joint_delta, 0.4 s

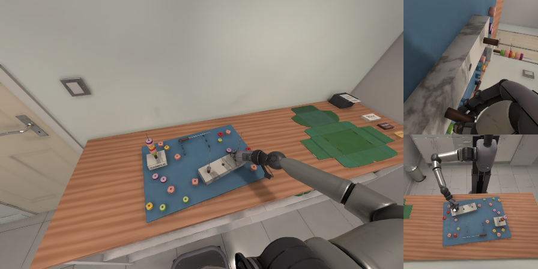R joints 141 94 15 112 -54 -17 -116, 483 -285 75, 75 -10 -66, 15 99 1, 8, tips 13 27 105, 20 48 106, 5 47 105, -8 36 47. Torso joints 822. Base. Camera 128 -22 636, 68 -16 -71, -23 -97 0

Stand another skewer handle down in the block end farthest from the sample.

R509493482499519508483492t503515495i498491497m500498499r500500500 B500500500
